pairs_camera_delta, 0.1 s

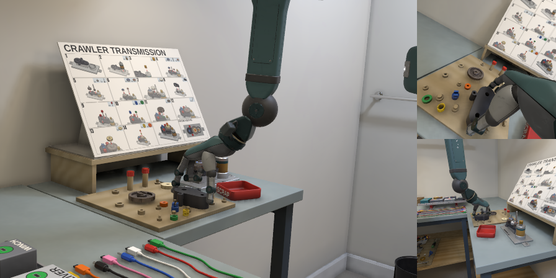R -37 118 1084, -23 97 -7, -78 -15 61, 60, tips 15 -5 125, 15 97 125, 7 44 69. Base. Camera 336, 5 -98 -17

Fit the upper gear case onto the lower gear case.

position x=+0 y=+0 z=+0 rotation rx=+0.0 ry=+0.0 rz=+0.0 grip=-15 thumb thumb_x=+0 thumb_y=+12 thumb_z=+2 index index_x=+0 index_y=-12 index_z=+2 middle middle_x=+0 middle_y=+0 middle_z=-3 | base forward=+0 left=+0 turn_left=+0.0
